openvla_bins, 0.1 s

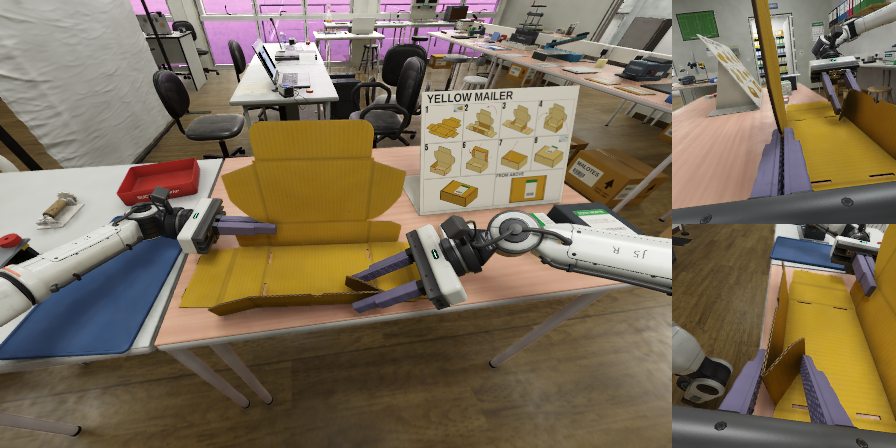R 44 127 449, -83 43 36, -5 -70 71, 44. L -143 6 534, 100 4 9, 4 67 -74, 2. Base. Head 0 44. Camera 1240, 0 -72 -70

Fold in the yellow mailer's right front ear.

130 127 129 128 128 128 88 128 128 128 128 128 128 0 128 128 128 128 128
